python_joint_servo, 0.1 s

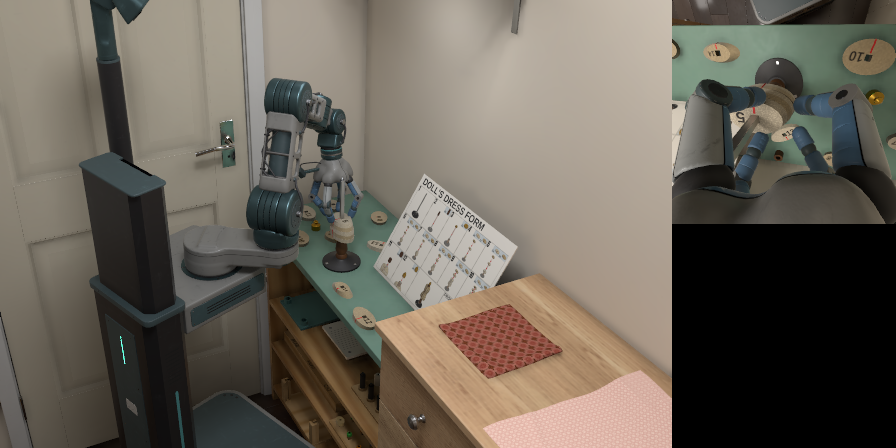R joints 52 -77 15 114 13 58 -11, 467 -38 146, -6 -16 -99, 89 43 -12, 52, tips 0 -42 157, 29 0 153, 0 29 153, -43 0 157. Torso joints 558. Base. Camera -1000 -1467 1300, 62 60 -50, 70 -71 0
arm.servo_j([0.904, -1.350, 0.262, 1.986, 0.226, 1.007, -0.193])
arm.gripper.move(0.052)
arm.move_thumb(0.000, -0.042, 0.157)
arm.move_index(0.029, 0.000, 0.153)
arm.move_middle(0.000, 0.029, 0.153)
arm.move_ring(-0.043, 0.000, 0.157)
torso.move(0.558)
base.move(0.000, 0.000, 0.000)

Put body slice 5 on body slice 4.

arm.servo_j([0.912, -1.355, 0.259, 1.997, 0.217, 0.991, -0.196])
arm.gripper.move(0.037)
arm.move_thumb(0.000, -0.038, 0.155)
arm.move_index(0.028, 0.000, 0.153)
arm.move_middle(0.000, 0.028, 0.153)
arm.move_ring(-0.036, 0.000, 0.155)
